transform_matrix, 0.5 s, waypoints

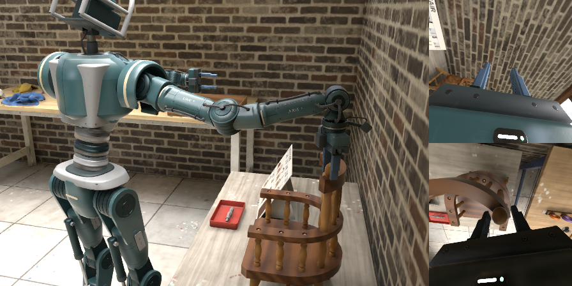R 151 -809 523, 0 0 -100, -76 -65 0, 46. L 659 -71 628, 29 -96 0, 0 0 100, 44. Base. Camera -906 -1137 965, 78 53 -32, 56 -83 0
right matrix: 0.653 -0.757 0.005 0.151 -0.757 -0.653 -0.004 -0.809 0.006 -0.001 -1.000 0.523; gripper: 0.046
left matrix: 0.956 0.000 0.293 0.659 0.293 0.002 -0.956 -0.071 -0.001 1.000 0.002 0.628; gripper: 0.044
base: 0.000 0.000 0.000

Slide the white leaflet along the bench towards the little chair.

right matrix: 0.753 -0.658 0.005 0.153 -0.658 -0.753 -0.003 -0.808 0.006 -0.001 -1.000 0.555
left matrix: 0.956 0.000 0.293 0.659 0.293 0.002 -0.956 -0.071 -0.001 1.000 0.002 0.627
